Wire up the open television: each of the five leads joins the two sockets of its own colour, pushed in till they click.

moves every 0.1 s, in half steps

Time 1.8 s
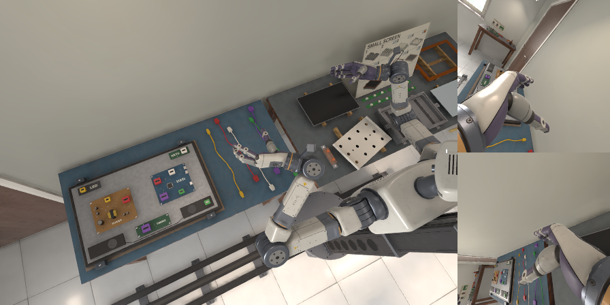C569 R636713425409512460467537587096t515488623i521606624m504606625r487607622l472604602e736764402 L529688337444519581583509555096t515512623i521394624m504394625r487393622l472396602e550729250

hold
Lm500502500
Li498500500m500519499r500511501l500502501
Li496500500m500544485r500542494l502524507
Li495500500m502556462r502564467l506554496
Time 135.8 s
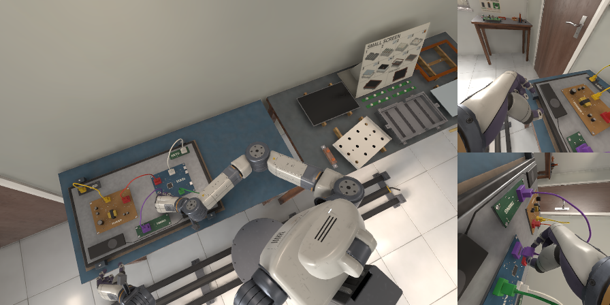C569 R443771305468569565408492463010t515530624i515566625m507545562r490543556l478542551e543730336 L404757234474573563593502537026t515481624i515425625m506456574r490460566l479461560e492745151

R500508500501498502500t502517495i503482495 L500500500
R500510500t502516495i503483495
R500506503i503484495
R501506502t501515496i502485495
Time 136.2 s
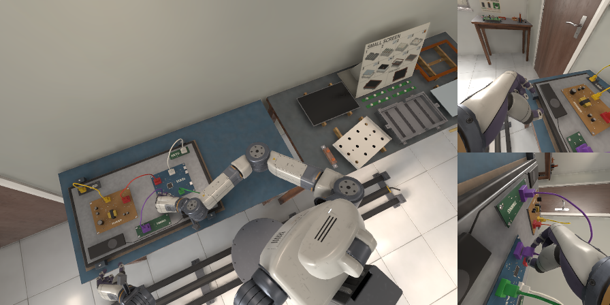C569 R442772305467568565408492462010t515530624i515566626m507545562r490543556l478542551e543731336 L404757234474573563593502537026t515481624i515425625m506456574r490460566l479461560e492745151

R500506500
R500506500t501514496i502486496
R500506500e505516496
Re506522495
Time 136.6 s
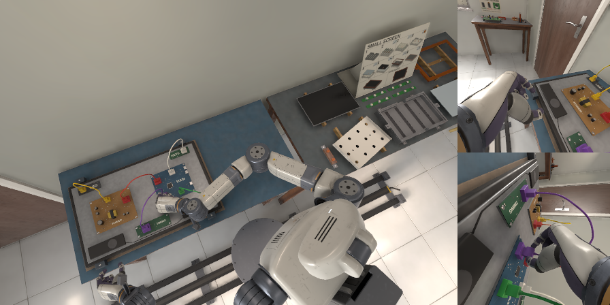C569 R443773305467568565408492462010t515530624i515565625m507545562r490543556l478542551e544732336 L404757234473573563593502537026t515481624i515425625m506456574r490460566l479461560e492745151

hold
R498504501e505514496
Re503508497
hold
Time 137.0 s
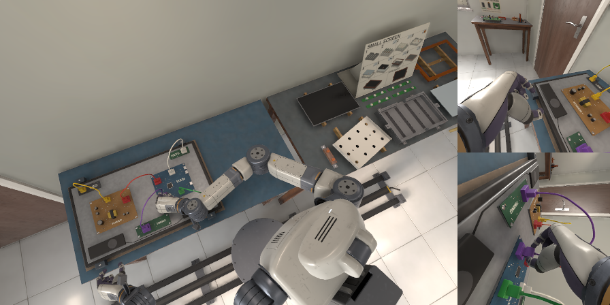C569 R442774305467568565408492462010t514530624i515565625m507545562r490543556l478542551e544735335 L404757234473573563593502537026t515481624i515425625m506456574r490460566l479461560e492745151

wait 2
R500508503t504522493i503479493m500500501l500499501
R501512504500502500500t505533486i505469486
R501516504t506534486i506468486
R501518504500504500500l501500500
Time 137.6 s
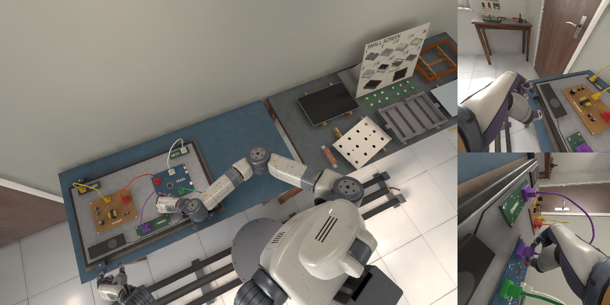C569 R443774305467568565408491462009t513531624i516566625m507545563r490543556l478541552e545736335 L405757233473573563593502537026t515481624i515425625m506456574r490460566l479461560e492745151

R502520506i505467485
R502522506499504498500
R502524509
R502526509500504497500
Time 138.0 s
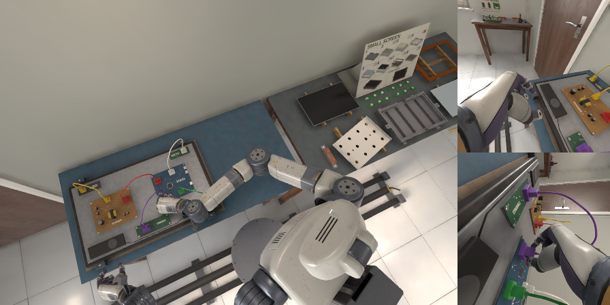C569 R443775304467568566407490464009t513532624i515566625m507545563r490543556l478541551e545737334 L405757233473573563593502537026t515481624i515425625m506456574r490460566l479461560e492745151

hold
hold
R501520510t510531487m500500499
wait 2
R501510504499500498500t505516495i503482495
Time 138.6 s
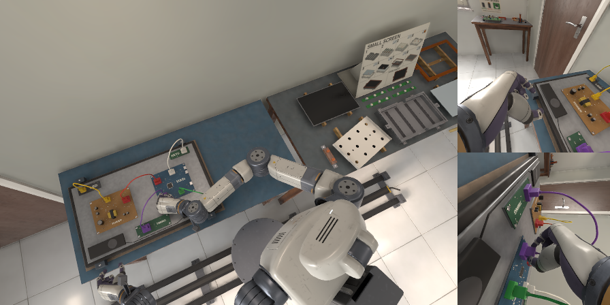C569 R443776304468567566407490464008t512533624i515567625m507545562r490543556l478541551e545737334 L405757233473573563593502537026t515481624i515425625m506456574r490460566l479461560e492745151

R500500500500500500500t499500500i500499500m500500501
R500500500t500498500i500502500
R500500500t500496500i500504500
R500498500t501488500i500509500m500499503r500499502l500499502
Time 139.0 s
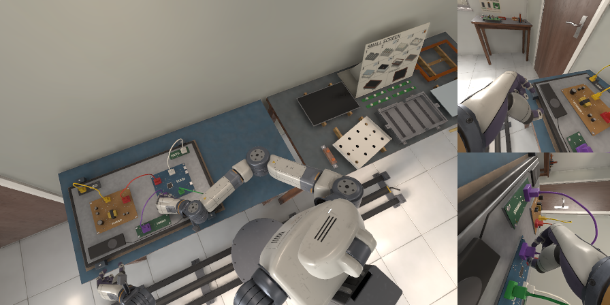C569 R443776304467567566407490464012t511530624i514570626m507545563r490543556l478541551e545737334 L404757234474573563593502537026t515481624i515425625m506456574r490460566l479461560e492745151

R500494497t503487500i501509499m500499506r500500504l500499504
R502488493t503491500i501504499m500498507r500499504l500499503
R507482486i500499500m499499507l501499505
R516474476m499500505r500497504
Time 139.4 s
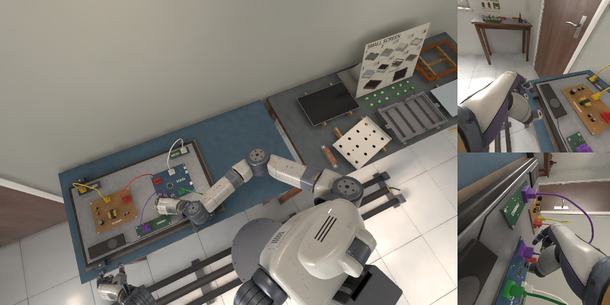C569 R443774303468567566407490464026t514518624i515576625m507543571r490542560l478540555e544737334 L404757234474573563593502537026t515481624i515425625m506456574r490460566l479461560e492745151

R526466462r500498504l500499504
R542464451r500499504l500500502e496492498
R558470442m500500501r500500502e497498497
R576480435r500500502e500506497
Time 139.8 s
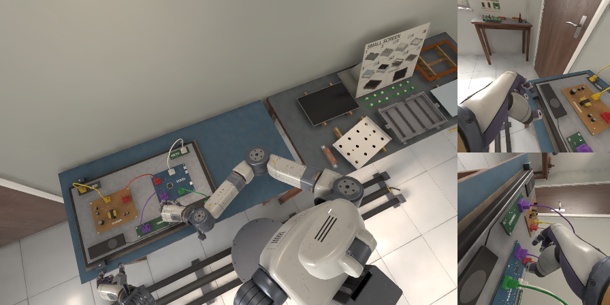C569 R451767294467567566407490464026t514518624i515575626m506543573r490540565l479539559e544736334 L404757234474573563593502537026t515481624i515425625m506456574r490460566l479461560e492745151

R584488433e502516490
R580492436e504526483
R571496441e508542472
R553498457e506538474
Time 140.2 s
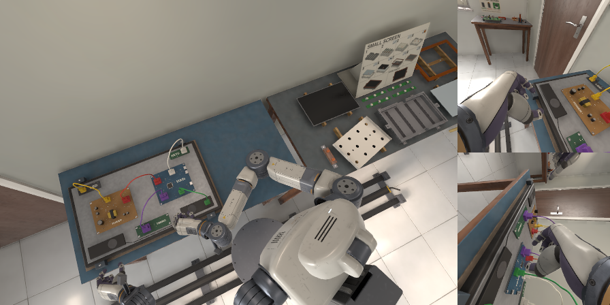C569 R465765283467567566407490464026t514518624i515575626m506543574r490540566l479539559e545741331 L404757234474573563593502537026t515481624i515425625m506456574r490460566l479461560e492745151

R533498471
R515498487
hold
hold
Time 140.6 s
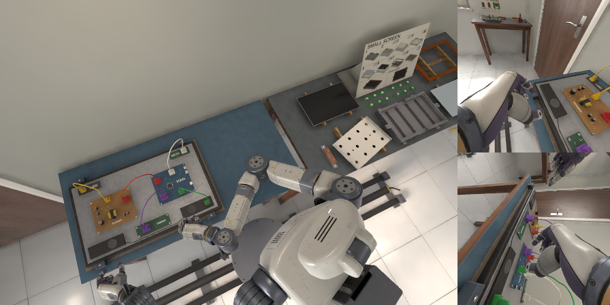C569 R471765278467567566407490464026t514518624i515575626m506543574r490540566l479539559e545744328 L404757234474573563593502537026t515481624i515425625m506456574r490460566l479461560e492745151

hold
hold
hold
hold
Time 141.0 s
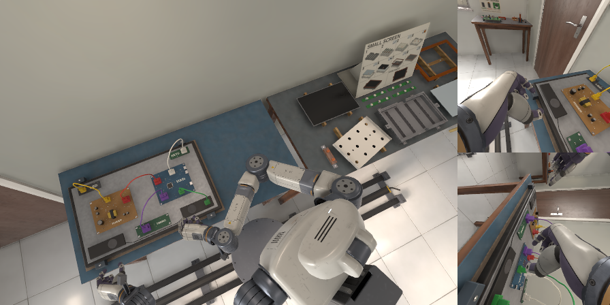C569 R471765278468567566407490464026t514518624i515575626m506543574r490540566l479539559e545743328 L404757234474573563593502537026t515481624i515425625m506456574r490460566l479461560e492745151

hold
hold
hold
hold
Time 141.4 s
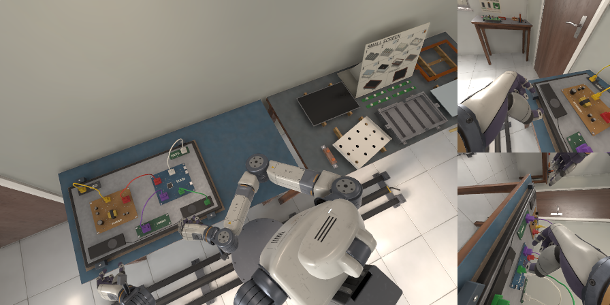C569 R471765278468567566407490464026t514518624i515575626m506543574r490540566l479539559e545743328 L404757234474573563593502537026t515481624i515425625m506456574r490460566l479461560e492745151

done
